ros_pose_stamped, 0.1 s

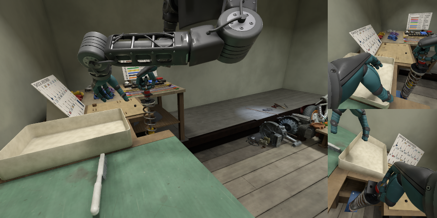R 322 -20 1002, 0 1 -100, 95 -32 0, 2, tips 17 34 106, 18 56 108, 7 45 63, -10 43 56. L 479 128 1031, -43 -25 -87, -51 86 0, 91, tips 15 6 124, 21 -99 125, 4 -100 125, -13 -99 121. Base. Camera 517 737 1182, -33 -88 -35, -93 37 -7
right_pose: {position: {x: 0.3218, y: -0.0204, z: 1.0023}, orientation: {x: -0.812, y: -0.584, z: -0.003, w: 0.005}}
right_gripper: {position: 0.0018}
right_thumb: {thumb_x: 0.0172, thumb_y: 0.0339, thumb_z: 0.1062}
right_index: {index_x: 0.0185, index_y: 0.0561, index_z: 0.1081}
right_middle: {middle_x: 0.0068, middle_y: 0.0451, middle_z: 0.0628}
right_ring: {ring_x: -0.0100, ring_y: 0.0435, ring_z: 0.0559}
left_pose: {position: {x: 0.4790, y: 0.1280, z: 1.0314}, orientation: {x: 0.254, y: -0.933, z: 0.067, w: 0.247}}
left_gripper: {position: 0.0906}
left_thumb: {thumb_x: 0.0150, thumb_y: 0.0061, thumb_z: 0.1241}
left_index: {index_x: 0.0209, index_y: -0.0993, index_z: 0.1251}
left_middle: {middle_x: 0.0044, middle_y: -0.0998, middle_z: 0.1249}
left_ring: {ring_x: -0.0127, ring_y: -0.0995, ring_z: 0.1215}
base: {forward: 0.0000, left: 0.0000, turn_left: 0.000}

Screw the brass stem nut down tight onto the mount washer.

right_pose: {position: {x: 0.3224, y: -0.0195, z: 1.0043}, orientation: {x: -0.893, y: -0.450, z: 0.000, w: -0.004}}
right_gripper: {position: 0.0000}
right_thumb: {thumb_x: 0.0194, thumb_y: 0.0426, thumb_z: 0.1015}
right_index: {index_x: 0.0199, index_y: 0.0476, index_z: 0.1028}
right_middle: {middle_x: 0.0068, middle_y: 0.0447, middle_z: 0.0628}
right_ring: {ring_x: -0.0100, ring_y: 0.0431, ring_z: 0.0559}
left_pose: {position: {x: 0.4798, y: 0.1284, z: 1.0318}, orientation: {x: 0.254, y: -0.933, z: 0.067, w: 0.246}}
left_thumb: {thumb_x: 0.0149, thumb_y: 0.0063, thumb_z: 0.1242}
left_index: {index_x: 0.0209, index_y: -0.0995, index_z: 0.1252}
left_middle: {middle_x: 0.0045, middle_y: -0.1001, middle_z: 0.1251}
left_ring: {ring_x: -0.0127, ring_y: -0.0994, ring_z: 0.1215}
